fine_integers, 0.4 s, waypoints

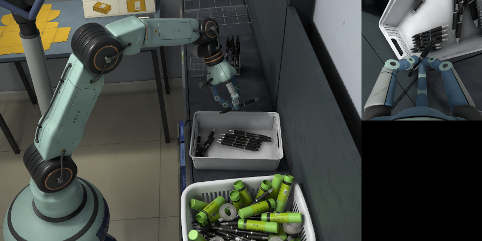R 518 228 129, 34 -35 -87, -30 84 -45, 5, tips 0 -16 147, 7 6 146, -5 5 145. Base. Camera 434 -744 1012, -7 72 -69, 100 1 -8
51837,22825,12892,-5488,27422,-6081,506,0,-1599,14696,682,558,14640,-506,453,14542,0,0,0

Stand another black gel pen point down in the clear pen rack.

51159,31203,14018,-14215,20595,-10600,0,0,-727,14331,-188,-123,14043,211,-154,14035,0,1,-1
